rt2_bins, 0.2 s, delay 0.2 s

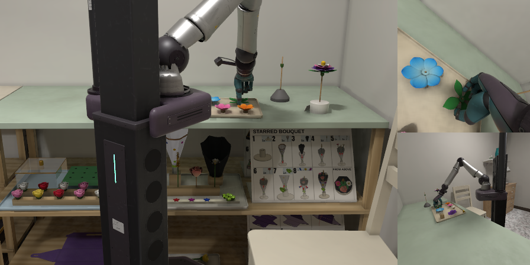R 584 102 803, 0 0 -100, 80 59 0, 29, tips 15 16 124, 15 77 125, 6 43 74, -10 40 66, -22 39 59. Base. Camera -875 -860 1243, 74 59 -31, 63 -78 1

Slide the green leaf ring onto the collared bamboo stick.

0 128 128 128 128 128 128 192 128 133 128 128 123 128 128 128 128 128 128 128 128 128 128 128 128 128
